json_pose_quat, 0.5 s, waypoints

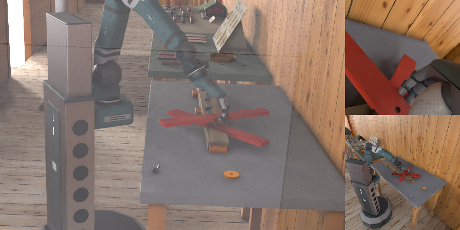R 278 -449 900, 14 -1 -99, 24 -97 5, 43, tips 16 17 125, 21 77 125, 4 73 124. Base. Camera -757 -1937 1509, 47 82 -32, 87 -49 5
{"arm": {"position": [0.278, -0.449, 0.900], "rotation": [0.016, 0.990, 0.121, 0.071], "gripper": 0.043, "thumb": [0.016, 0.017, 0.125], "index": [0.021, 0.077, 0.125], "middle": [0.004, 0.073, 0.124]}, "base": [0.000, 0.000, 0.000]}

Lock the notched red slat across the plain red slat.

{"arm": {"position": [0.277, -0.449, 0.889], "gripper": 0.029, "thumb": [0.019, 0.039, 0.120], "index": [0.021, 0.062, 0.123], "middle": [0.004, 0.070, 0.123]}}
